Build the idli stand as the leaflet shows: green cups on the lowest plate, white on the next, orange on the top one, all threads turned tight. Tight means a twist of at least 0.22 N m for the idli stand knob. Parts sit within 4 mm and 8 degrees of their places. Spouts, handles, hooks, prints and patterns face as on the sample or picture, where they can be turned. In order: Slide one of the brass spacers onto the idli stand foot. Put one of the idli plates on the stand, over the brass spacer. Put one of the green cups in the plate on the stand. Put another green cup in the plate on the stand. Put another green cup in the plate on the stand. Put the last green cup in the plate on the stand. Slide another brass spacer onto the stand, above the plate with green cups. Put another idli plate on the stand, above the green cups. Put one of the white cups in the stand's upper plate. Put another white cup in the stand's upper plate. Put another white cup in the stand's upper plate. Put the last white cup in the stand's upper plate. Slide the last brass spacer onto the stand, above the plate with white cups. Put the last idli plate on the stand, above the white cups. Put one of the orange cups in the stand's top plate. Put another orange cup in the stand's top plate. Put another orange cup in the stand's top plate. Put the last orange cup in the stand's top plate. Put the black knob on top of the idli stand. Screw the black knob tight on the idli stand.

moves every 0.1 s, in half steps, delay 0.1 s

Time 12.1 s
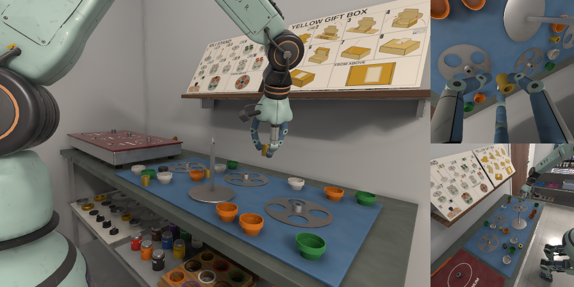C509 R532519406501591542502458591032t500471647i519508650m480508651e463417355

R417458536500482500500
R415462538502482502500
R417468536502484502500
R423478533500488502500
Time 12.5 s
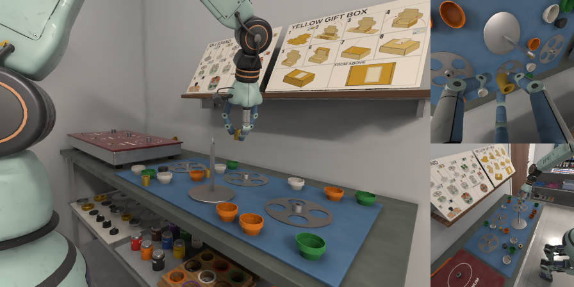C509 R513510414496591542489458590032t500471647i519508650m480508651e450411353

R432490530
R454502522500496500500
R473508510
R488506503
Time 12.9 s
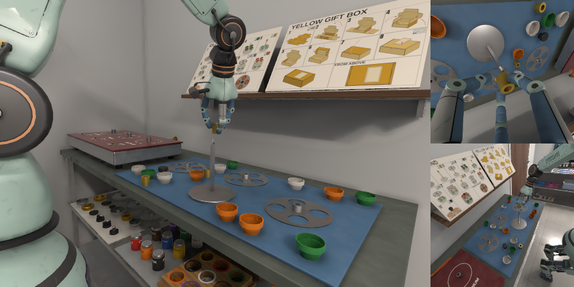C509 R499508420493591541484458589032t500471647i519508650m480508651e442409351

hold
hold
hold
R500506500502500500500
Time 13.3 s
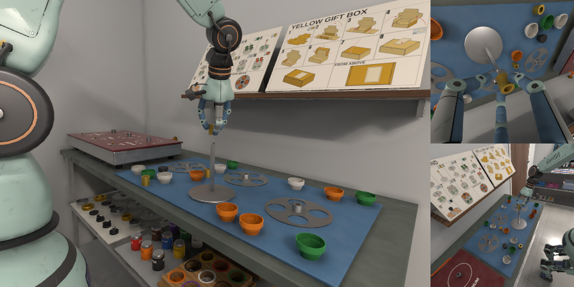C509 R497509421493591542484458589032t500471647i519508650m480508651e442408350

R500514500504502500500
R500520498
R498522498
R500524500
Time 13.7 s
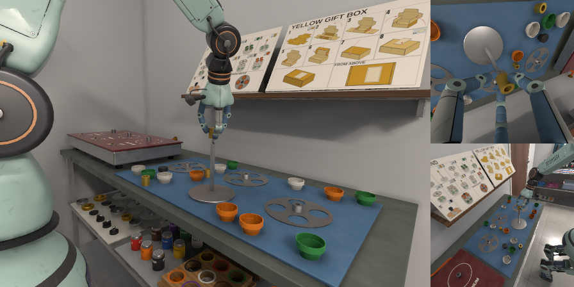C509 R497512421493590543484456589032t500471647i519508650m480508651e443409351

R500524500
R500528500
R500532500
R500544500
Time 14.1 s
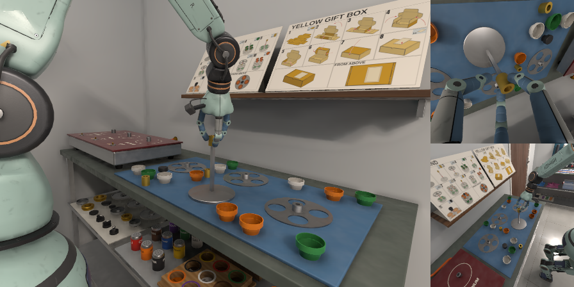C509 R497518421494590543484456589032t500471647i519508650m480508651e445410353

R500556500
R500562500
R500564500
R500564500
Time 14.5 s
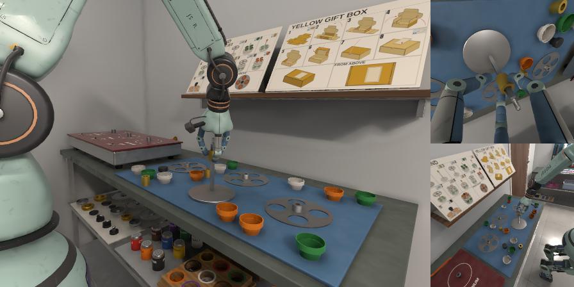C509 R497531421493590543484456589032t500471647i519508650m480508651e451413357

R498564500
R498564500
R500562500
R500554500
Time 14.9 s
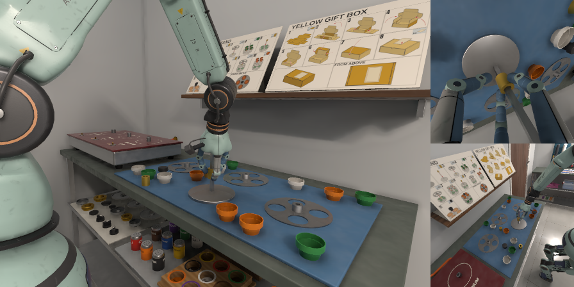C509 R497545421494590543484456589032t500471647i519508650m480508651e459418364

R500546500
R500530500
R500516500
R500508500
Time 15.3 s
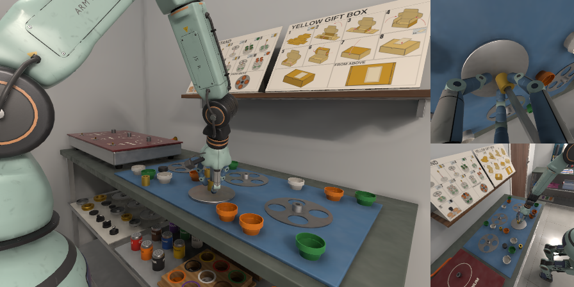C509 R497554421494590543484456589032t500471647i519508650m480508651e465423368

R500502500
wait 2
Ri494500498m506499498
R500498500i498500500m502500500
Rt500499500i501501500m499501500
R500496500t500496500i503502500m497502500
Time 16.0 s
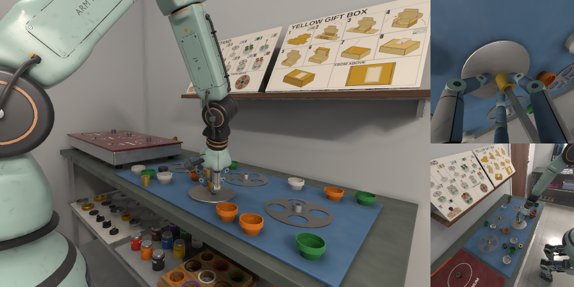C509 R497554421494590543484456589032t500471647i520508650m480508651e466423368

R500490498t500494500i504503499m496503499
R503482492t500494500i511508497m489508496
R512470477t500499500i506506497m494506496
R525458466t500504500i503504498m498504497
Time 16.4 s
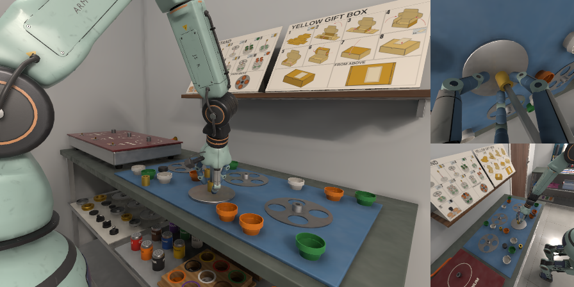C509 R498552420494590543484456589043t500465647i524511649m475511650e464422367

R551458469498500500500t500506500i499501499m502501499
R573464485496502500500i498500499
R582480517496504500500
R579494547m501500500
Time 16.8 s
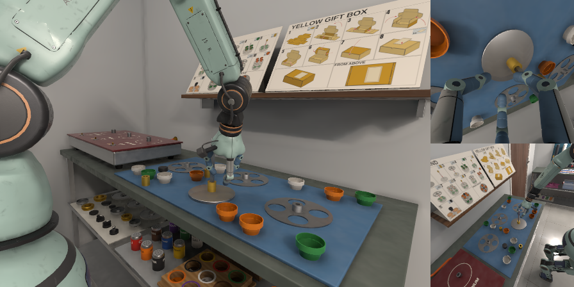C509 R508543414494590542485457589045t500470647i527515647m473515647e464420362

R565502573496504500500
R546504588496504498500
R531506600498504498500
R521508603498504498500
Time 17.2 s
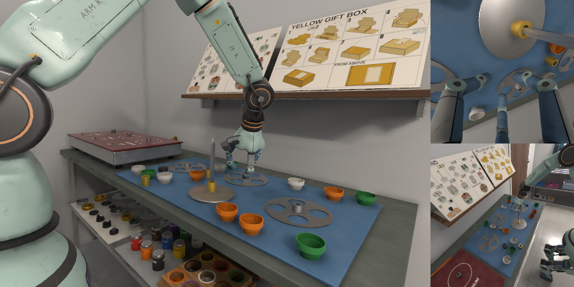C509 R523543428494592539487460591044t500471647i526515647m474515647e472428369

R515512603498504498500
R513514599
R512520587500502500500
R511522573500502500500
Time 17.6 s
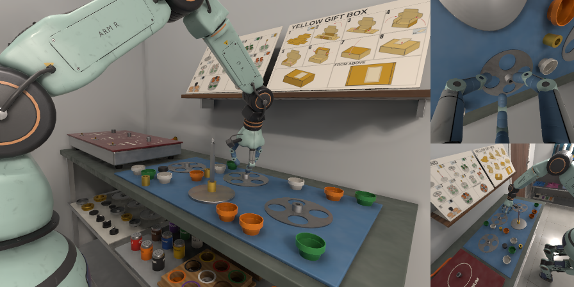C509 R527545450496593537489462592043t500471647i526515647m474515647e476438380

R508520549
R508516527
R505510510
hold
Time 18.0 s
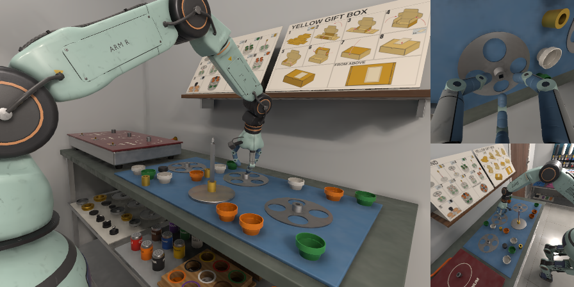C509 R530549462496593537490463592043t500471647i526515647m474515647e479447387

R500500500
hold
Rt500509500i499499500m501499500
Rt500508502
Rt500509501
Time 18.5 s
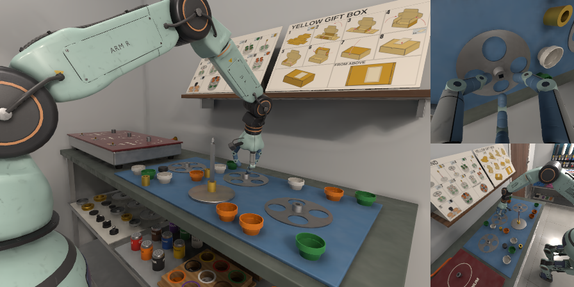C509 R530550462496593537490462592042t500473647i526515647m474515647e479448387

Rt500510499
hold
hold
Rt500501500
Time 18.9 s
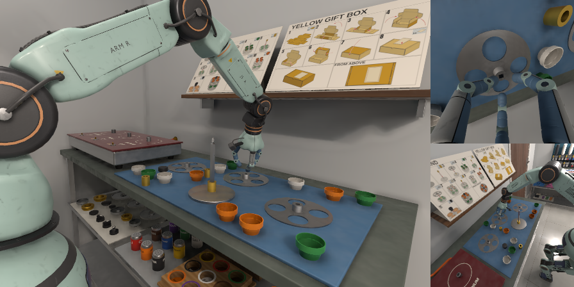C509 R530550462496593537490462592032t500485647i525514647m475514647e479447387

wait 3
R500510500498500500500
R500520500
R500530502
R500536500500502498500
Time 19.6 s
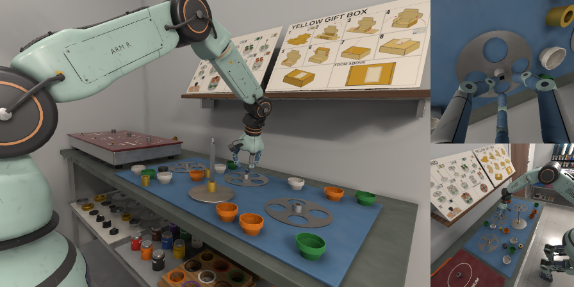C509 R530552462496593537490463592031t500486647i525514647m475514647e479449388

R500530500
R500522500500500500500
R500512500
hold
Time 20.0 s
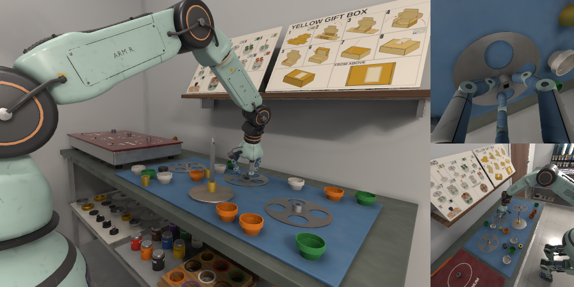C509 R530558462497593537490463593031t500486647i525514647m475514647e481452389

hold
Ri494497501m506497501
hold
Rt500498501i494497501m506497501
Rt500497501i494497501m507496500
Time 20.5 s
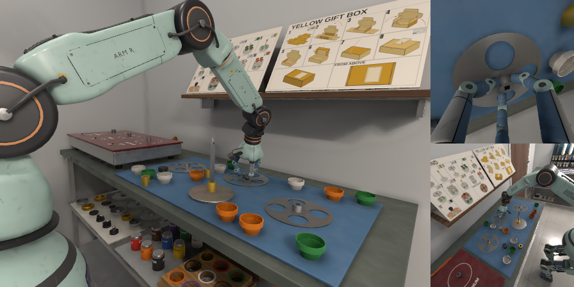C509 R530559462496593537490463593026t500487646i521512648m479512648e481452389

Rt500496502i494497501m507496500
Rm507496500
Ri492497499m509495498
Rt500498500i491497498
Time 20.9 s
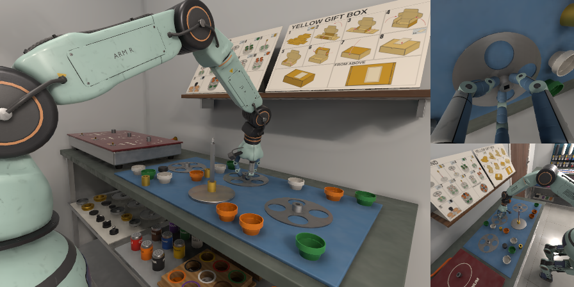C509 R530558462496593537490463592023t500486647i520510650m481510650e481452389

hold
Rt500500499
hold
Rt500502500
R500502498
R500494498
R500482498498500500500
R498458496m509498497
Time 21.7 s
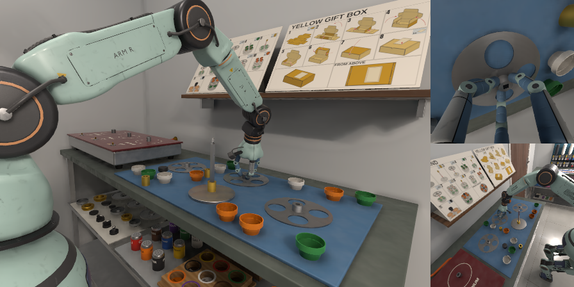C509 R530557462496593536490463593022t500486647i520510651m481508650e480452389

R493436493500498500500t500501499
R489418485500496500500
R484410477500494500500
R479406472500492500500
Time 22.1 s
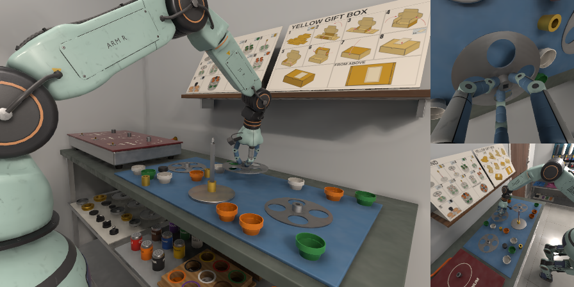C509 R528543459496593536488464592022t500486646i520510651m481507650e477444386

R475410468500490500500
R471412462500490502500
R468416457498492502500
R466422453498492500500
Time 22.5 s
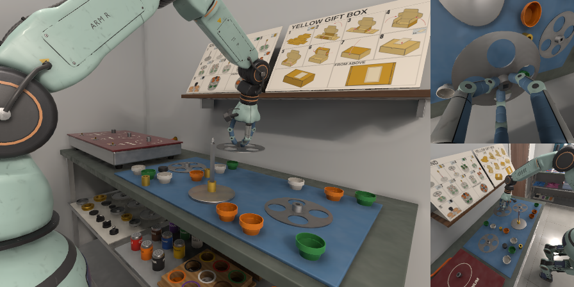C509 R522523452493593536482463591022t500486646i520510651m481507650e469431377

R461426447500490500500
R454436440500490502500
R450448434498492502500
R445468429498492500500
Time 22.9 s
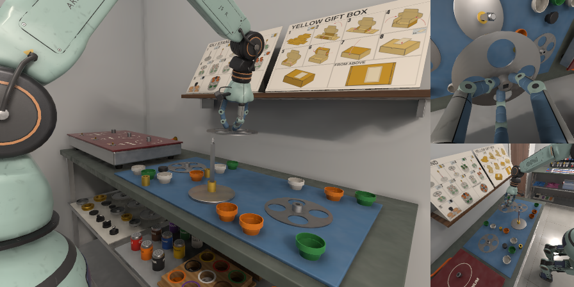C509 R512508440491593536476463590022t500486646i520510651m481507650e459419366

R443488427500492500500
R450508434500494502500
R459520447498496502500
R473524464
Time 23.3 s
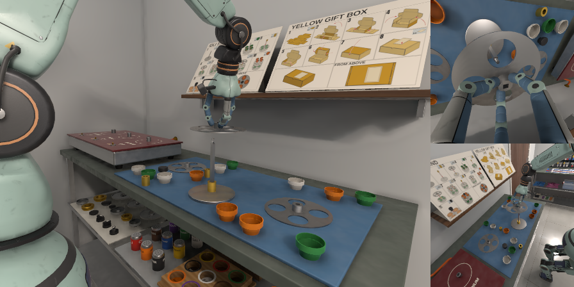C509 R500507425489593535472463589022t500486646i520510651m481507650e448411355

R486516481498498500500
R495508492
hold
hold
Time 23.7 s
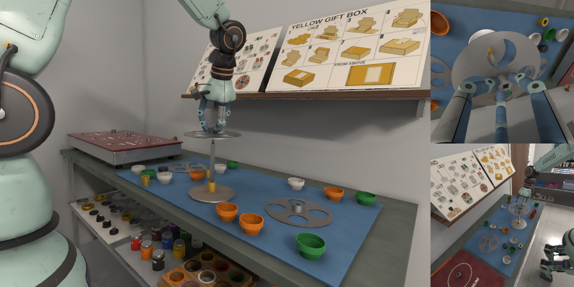C509 R497510421489593534471464589022t500486646i520510651m481507650e445410353

R500500500
hold
R500502500500496500500
R500504500500494500500
R502504502500490500500
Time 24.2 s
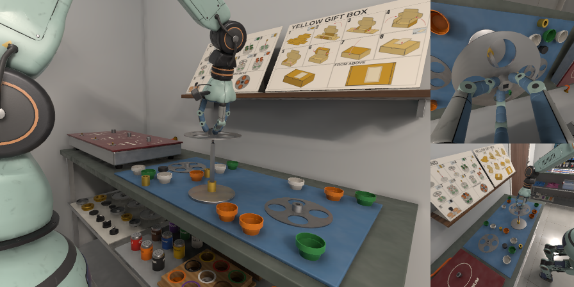C509 R497511421488593534469464588022t500486646i520510651m481507650e445410353

R502506502500486500500
R502508502500490500500
R502510500500494500500
R500510500
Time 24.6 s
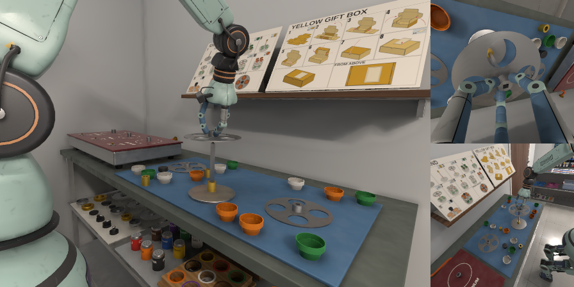C509 R498512422486593533463464586022t500486646i520510651m481507650e447411355

R500510500
R500510500
R500510500
R500510500
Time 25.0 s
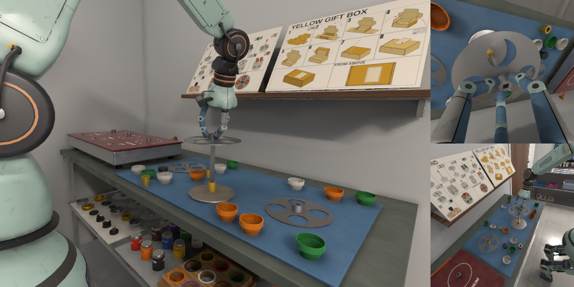C509 R498515422485593533462464585022t500486646i520510651m481507650e448411356

R500510500
R500510500
R500510500
R498510498
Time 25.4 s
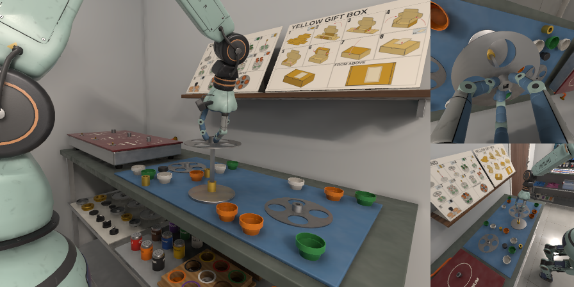C509 R498517422485593533462464585021t500486646i520510651m481507650e449412357

R498508498
R500496500
hold
hold
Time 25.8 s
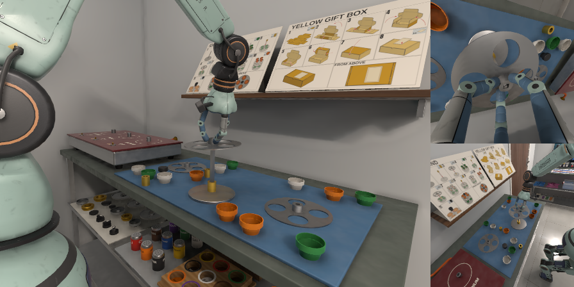C509 R498517422485593533462464585021t500486646i520510651m482507650e450412357

hold
hold
hold
R502500500500504504500
R502498500501510510500
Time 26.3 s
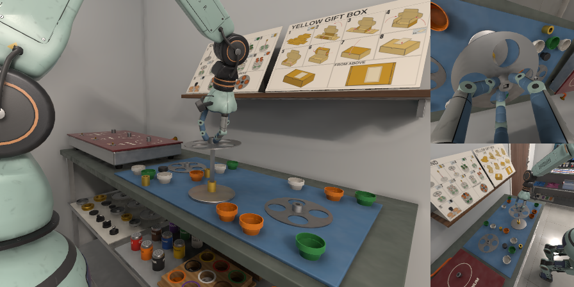C509 R498517422485593533462464585021t500486646i520510651m482507650e449412357

R502498500
hold
hold
hold
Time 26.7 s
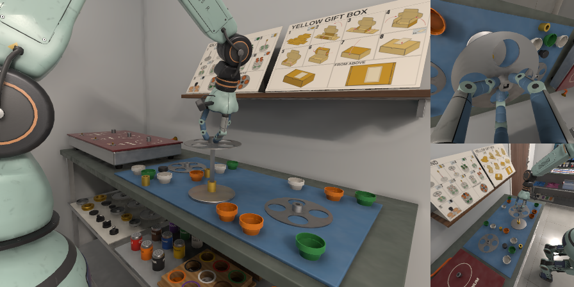C509 R498517422483593534468462587021t500487646i520510651m482507650e451412357

R500500500498500500500
R500502500496500500500
R500506500
R500506500498500500500
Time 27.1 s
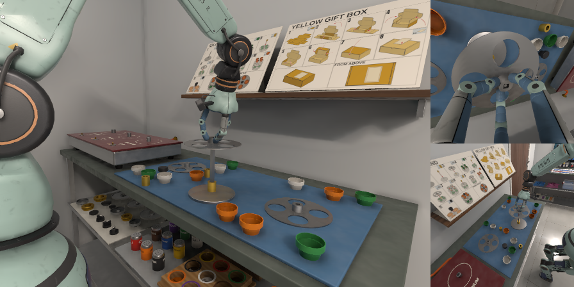C509 R498517422483593533468463587021t500487646i520510651m482507650e451413357

R500504500
hold
hold
hold
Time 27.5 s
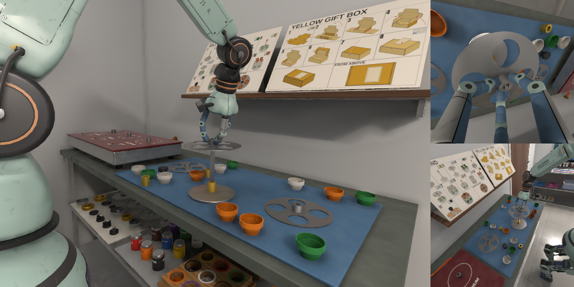C509 R498519422483593532468464588021t500487646i520510651m482507650e451413358

R500506500
R500518500
R500534498504500502500
R500548498506500503500
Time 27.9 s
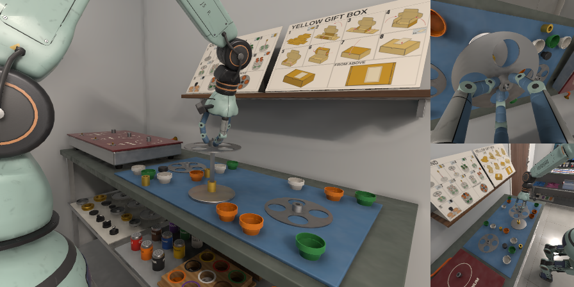C509 R498520422483593532468464588021t500487646i520510651m482507650e452413359

R500558498506500503500
R500562500506500501500
R500564500
R500564500
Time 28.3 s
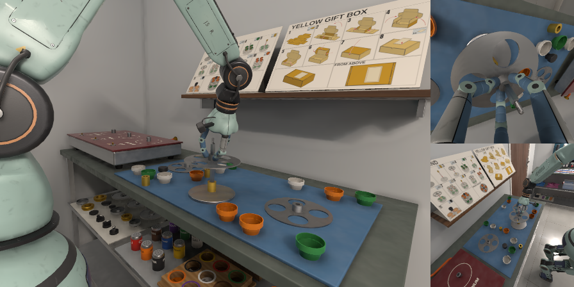C509 R498533422481591536468459586021t500487646i520510651m482507650e458417362

R498556498
R498544498
R500530500
R500518500
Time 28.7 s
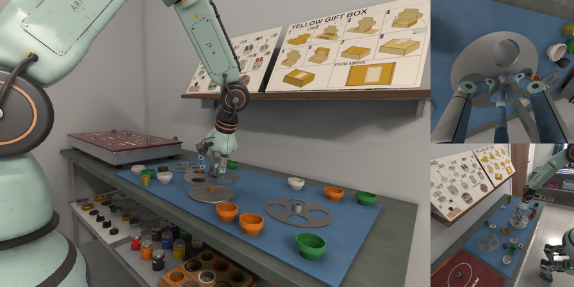C509 R498545422481591536468459586021t500487646i519510651m482507650e464422367

R500508500
hold
hold
Ri494498498m506500498
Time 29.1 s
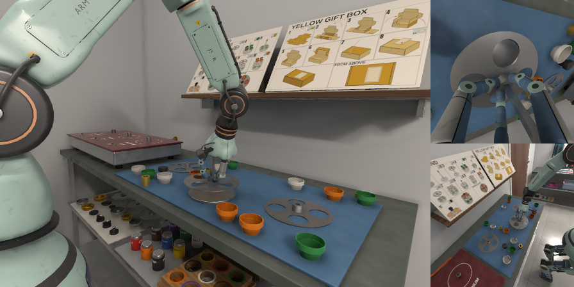C509 R498548422481591536468459586021t500487646i520510651m482507650e466423368

R500498500i498499499m502500499
R500496500t500499500i501501500m499501500
R500494500t500496500i503502500m497502500
R500490500t500494500i504503500m496503500
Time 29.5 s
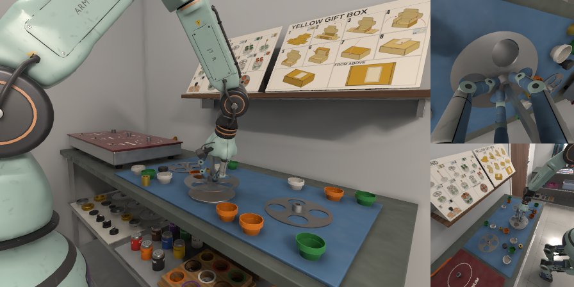C509 R498547422481591536468459586022t500486646i521510651m481507650e465423368

R502482496t500484500i510507497m489508498
R509474483t500478500i514510496m485512497
R519472466498500500500i511507497m488510498
R537478444494500499500i506504498m494506499
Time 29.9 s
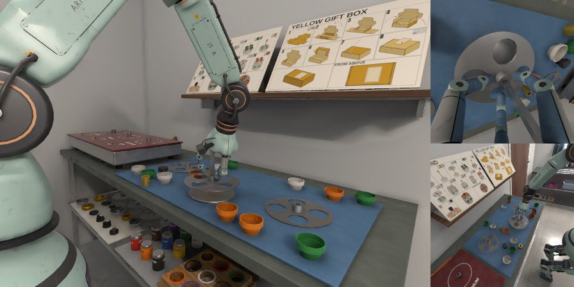C509 R499543420481591536468459586047t500470646i529516648m472514648e464421365

R550486427490502495500t500497500i501501499
R555494419487502493500
R559502414485502491500
R561510414483502491500
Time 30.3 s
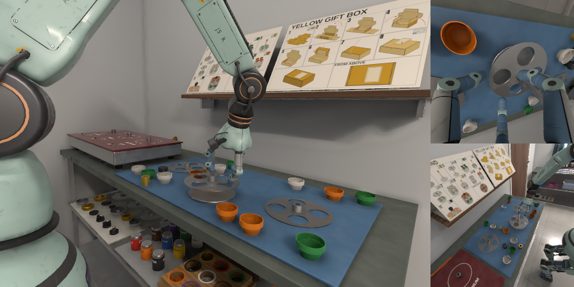C509 R508540405484594531468466588063t500461646i534520647m466520647e464419360

R559512418483502491500
R561512416481502492500
R561514414481502492500
R561516414483502491500
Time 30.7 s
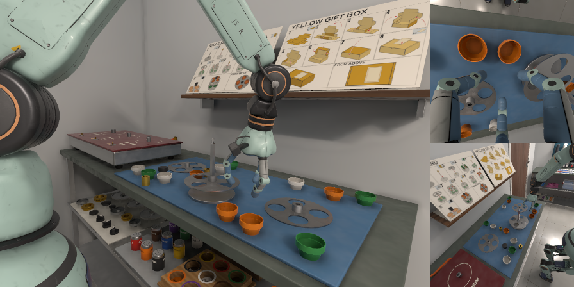C509 R521542386490598519468478592063t500461646i534520647m466520647e469420356

R559514418483502489500
R559514416483502489500
R559516418485502491500
R554518425487502493500
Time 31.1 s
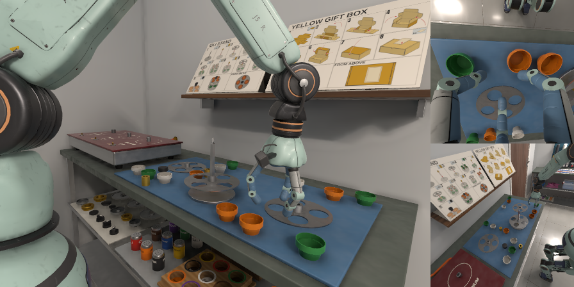C509 R534545367496600507468492594063t500461646i534520647m466520647e475423352

R546520436490502495500
R532516455
R520514472498500498500
R509506489
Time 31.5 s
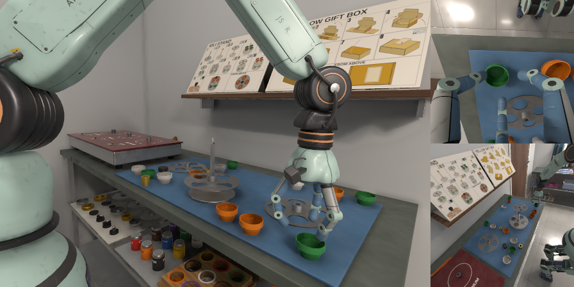C509 R544549352499600501469499595063t500461646i534520647m466520647e481427349

R502502498
hold
hold
R500506500
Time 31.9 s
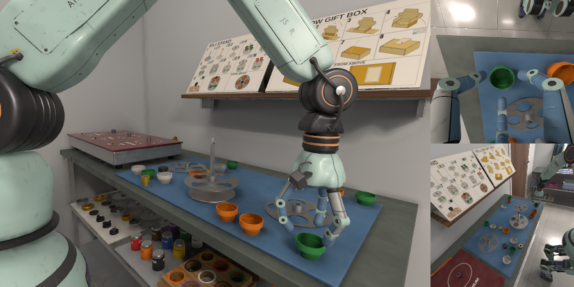C509 R545550351500600501469499595063t500461646i534520647m466520647e482428348

R500514500
R500522502
R500526502
R500522500
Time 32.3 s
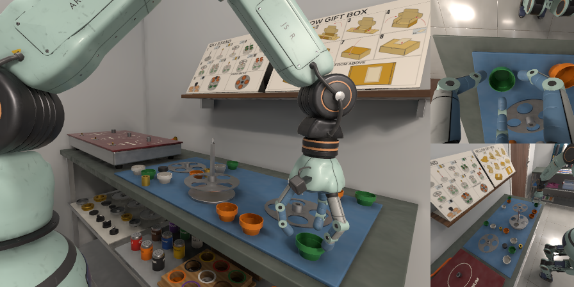C509 R545553351500600500469500595063t500461646i534520647m466520647e484429348

R500514500
R500508500
hold
hold
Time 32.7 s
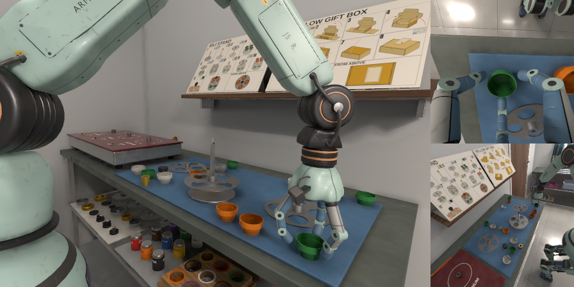C509 R545556351500600500469500595063t500461646i534520647m466520647e486431349

hold
Rt500505500i496498500m505497499
hold
Rt500505500i496498500m505497500
Rt500504500i496498500m504498500
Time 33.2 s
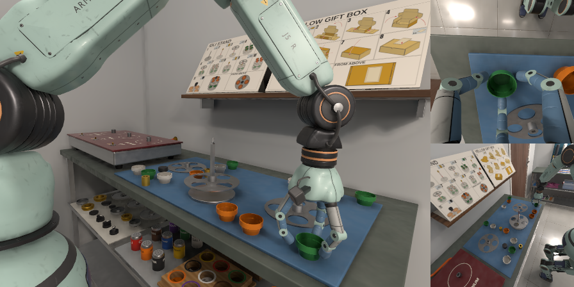C509 R545556351500600500469500595055t500465646i531518647m470518646e486431349

Rt500504500i496498500m504498500
Rt500499500i496497500m501500500
Rt500502499i496498499m504497499
Rt500506498i493496497m508495497
Rt500510497i489494496m512493496
